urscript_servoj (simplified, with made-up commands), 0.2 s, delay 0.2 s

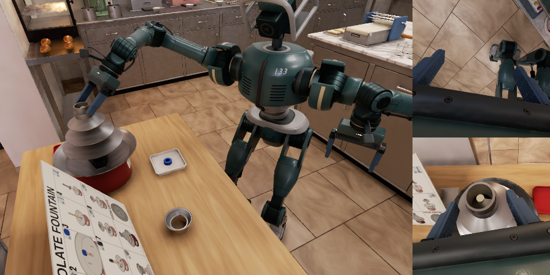R joints 132 50 -122 87 -102 60 53, 636 -360 293, 74 -18 -65, -24 -97 0, 76. L joints 147 93 -124 133 -76 108 -137, 279 359 151, 0 0 -100, 0 -100 0, 110. Torso joints 292. Base. Camera 1003 349 668, -66 -47 -58, -56 83 -2
right: servoj([2.3013, 0.8743, -2.1290, 1.5125, -1.7860, 1.0435, 0.9299])
right: rq_move(79)
left: servoj([2.5655, 1.6277, -2.1660, 2.3272, -1.3261, 1.8864, -2.3856])
left: rq_move(0)
set_torso([0.292])
set_base([0.000, 0.000, 0.0000])

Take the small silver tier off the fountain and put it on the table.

right: servoj([2.2668, 0.8590, -2.1289, 1.4773, -1.7937, 1.0127, 0.9260])
